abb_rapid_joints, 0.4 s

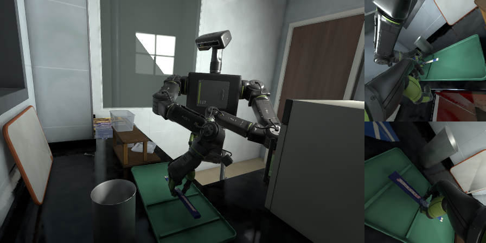R joints 77 0 -93 53 52 -99 100, 574 -62 853, -21 -7 -98, 63 -77 -8, 8, tips 15 31 124, 15 64 125, 6 44 68, -10 40 60, -21 40 54. L joints 56 15 -94 131 -2 -104 76, 353 -41 905, 36 0 -93, -87 35 -33, 19, tips 17 -23 107, 17 -70 107, 6 -43 74, -10 -40 66, -22 -39 59. Torso joints 422. Base. Camera 1099 21 1214, -96 -17 -23, -19 98 7
T_ROB_R: MoveAbsJ [77.1,-0.2,-92.7,52.7,52.0,-98.6,100.5], vmax, fine, tool0;
T_ROB_R: g_MoveTo 7.8;
T_ROB_R: Set_thumb [15.4,31.1,124.2];
T_ROB_R: Set_index [15.1,63.8,125.0];
T_ROB_R: Set_middle [6.5,44.1,67.8];
T_ROB_R: Set_ring [-9.7,40.1,60.0];
T_ROB_R: Set_little [-20.9,40.3,54.2];
T_ROB_L: MoveAbsJ [56.1,14.7,-94.0,131.3,-1.9,-104.3,76.2], vmax, fine, tool0;
T_ROB_L: g_MoveTo 18.8;
T_ROB_L: Set_thumb [17.2,-23.2,106.7];
T_ROB_L: Set_index [16.9,-70.5,107.2];
T_ROB_L: Set_middle [6.3,-43.5,74.3];
T_ROB_L: Set_ring [-10.1,-40.1,66.2];
T_ROB_L: Set_little [-21.6,-39.1,59.3];
Set_torso [421.9];
Set_base [0.0,0.0,0.0];

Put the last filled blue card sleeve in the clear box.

T_ROB_R: MoveAbsJ [84.7,13.6,-92.4,81.2,53.7,-100.9,92.8], vmax, fine, tool0;
T_ROB_R: g_MoveTo 0.0;
T_ROB_R: Set_thumb [16.2,40.5,121.3];
T_ROB_R: Set_index [16.1,54.8,123.0];
T_ROB_R: Set_middle [6.5,44.1,63.3];
T_ROB_R: Set_ring [-9.7,41.0,57.0];
T_ROB_R: Set_little [-21.3,41.2,51.0];
T_ROB_L: MoveAbsJ [56.2,14.6,-93.9,131.4,-1.8,-104.5,76.1], vmax, fine, tool0;
T_ROB_L: g_MoveTo 19.0;
T_ROB_L: Set_thumb [17.1,-23.2,106.7];
T_ROB_L: Set_index [16.8,-70.6,107.2];
T_ROB_L: Set_middle [6.3,-43.5,74.4];
T_ROB_L: Set_ring [-10.4,-40.4,65.3];
T_ROB_L: Set_little [-21.1,-38.8,58.7];
Set_torso [421.0];
